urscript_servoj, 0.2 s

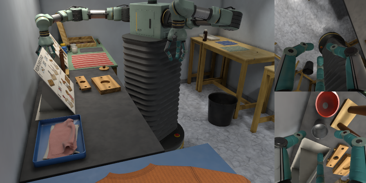R joints 93 46 -97 60 -118 104 16, 597 -418 164, 0 0 -100, -82 57 0, 77, tips 0 -47 147, 41 23 147, -40 23 147. L joints 118 82 -100 123 -123 128 -39, 338 414 270, 0 0 -100, 81 -58 0, 36, tips 0 26 147, 23 -14 147, -22 -13 147. Torso joints 366. Base. Camera 1297 1033 607, -67 -62 -42, -68 74 -1
servoj([1.6165, 0.7970, -1.6999, 1.0496, -2.0651, 1.8152, 0.2815]) # right
rq_move(116) # right
set_thumb([0.000, -0.047, 0.147]) # right
set_index([0.041, 0.023, 0.147]) # right
set_middle([-0.040, 0.023, 0.147]) # right
servoj([2.0580, 1.4313, -1.7533, 2.1546, -2.1447, 2.2291, -0.6746]) # left
rq_move(190) # left
set_thumb([0.000, 0.026, 0.147]) # left
set_index([0.023, -0.014, 0.147]) # left
set_middle([-0.022, -0.013, 0.147]) # left
set_torso([0.366])
set_base([0.000, 0.000, 0.0000])

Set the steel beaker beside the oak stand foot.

servoj([1.5680, 0.7984, -1.6828, 1.0470, -2.0628, 1.7618, 0.3124]) # right
set_middle([-0.040, 0.023, 0.146]) # right
set_base([0.000, 0.000, 0.0001])
